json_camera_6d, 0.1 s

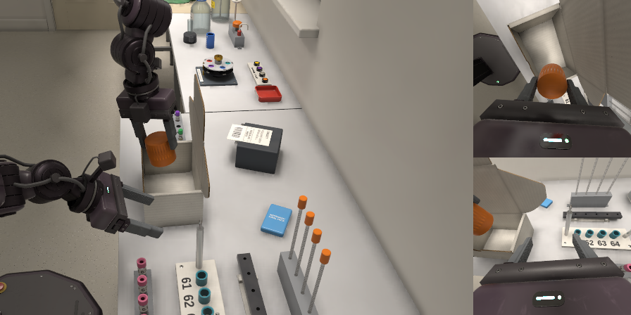R -166 112 885, 73 34 59, 32 60 -74, 82. L -169 -33 984, 13 80 59, 96 5 -28, 58. Base. Camera 776, 7 -79 -60
{"right": {"position": [-0.166, 0.112, 0.885], "rotation": [0.603, -0.728, -0.327, 0.320, 0.596, -0.737], "gripper": 0.082}, "left": {"position": [-0.169, -0.033, 0.984], "rotation": [0.256, -0.599, 0.759, 0.958, 0.051, -0.283], "gripper": 0.058}, "base": [0.000, 0.000, 0.000]}

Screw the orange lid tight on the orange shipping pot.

{"right": {"position": [-0.166, 0.112, 0.885], "rotation": [0.603, -0.728, -0.327, 0.321, 0.596, -0.736], "gripper": 0.082}, "left": {"position": [-0.161, -0.030, 0.988], "rotation": [-0.147, -0.573, 0.806, 0.982, -0.185, 0.047], "gripper": 0.048}, "base": [0.000, 0.000, 0.000]}
